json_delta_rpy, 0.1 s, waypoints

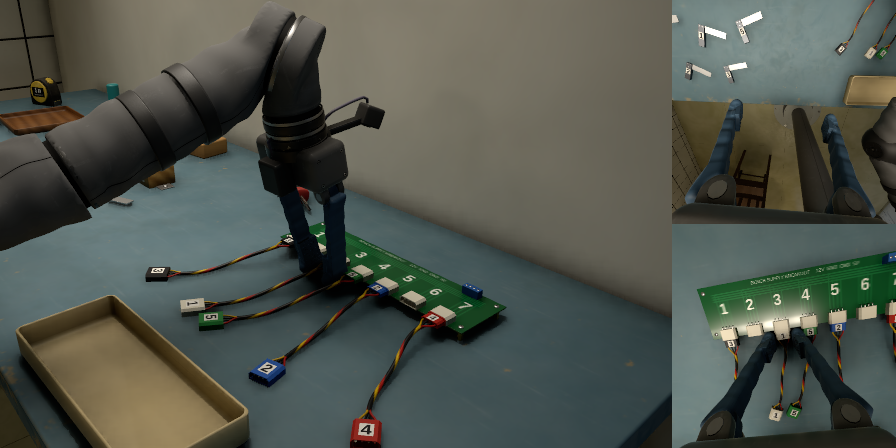R 652 -315 23, 19 -6 -98, -27 -96 0, 26. L 490 46 253, 0 0 -100, -38 -92 0, 124. Camera 121 -682 359, 77 50 -40, 55 -84 0

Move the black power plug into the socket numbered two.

{"right": {"position": {"x": -0.2, "y": -0.6, "z": 7.5}, "rotation": {"roll": 0.2, "pitch": 0.5, "yaw": -0.2}, "grip": 0.19}}
